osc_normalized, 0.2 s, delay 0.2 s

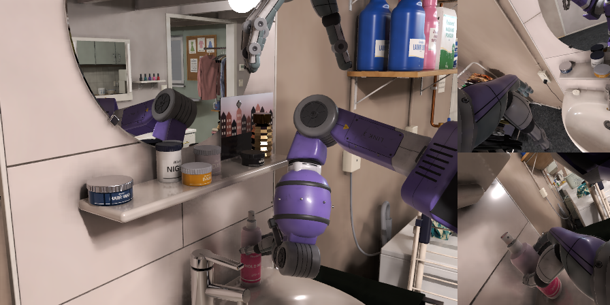R 388 -510 997, 64 -68 -36, -72 -69 1, 43, tips 16 14 124, 22 72 125, 4 73 125, -12 72 122. L 418 -41 1436, 0 0 -100, -100 0 0, 96, tips 15 12 123, 21 -106 124, 4 -106 125, -13 -107 122. Camera 574 512 1436, -12 -97 -20, -99 13 -1

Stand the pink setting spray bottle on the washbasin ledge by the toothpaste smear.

[0.000, 0.000, 0.000, 0.000, 0.000, 0.000, -0.09, -0.002, -0.024, 0.000, 0.000, 0.026, 0.000, 0.000, 0.028, 0.000, 0.000, 0.027, 0.000, 0.000, 0.000, 0.000, 0.000, 0.000, 0.000, -1.00, 0.000, 0.000, 0.000, 0.000, 0.000, 0.000, 0.000, 0.000, 0.000, 0.000, 0.000, 0.000]
